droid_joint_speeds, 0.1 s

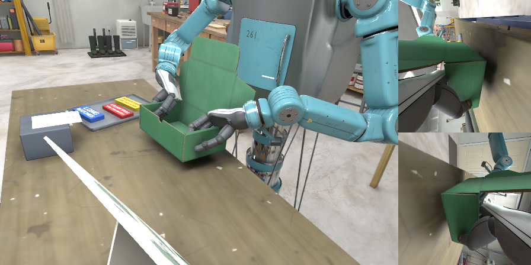R joints 20 44 -45 122 31 -37 -48, 444 -111 67, 75 3 -66, 0 100 5, 4, tips 13 39 122, 21 58 124, 4 59 126. L joints 4 27 -24 120 42 -41 -79, 451 105 70, 81 -8 -58, 2 99 -11, 4, tips 16 -41 121, 21 -59 123, 3 -61 126. Torso joints 369. Base. Camera 823 536 404, -59 -67 -46, -77 64 6

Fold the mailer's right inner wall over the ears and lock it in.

[-0.07, -0.06, -0.07, -0.19, -0.07, 0.18, -0.07, 1.00, 0.000, 0.000, 0.000, 0.000, 0.000, 0.000, 0.000, 0.000, 0.000, -0.01, 0.09, -0.11, -0.21, 0.18, 0.25, -0.19, 1.00, 0.000, 0.000, 0.000, 0.000, 0.000, 0.000, 0.000, 0.000, 0.000, 0.000, 0.000, 0.000, 0.00]
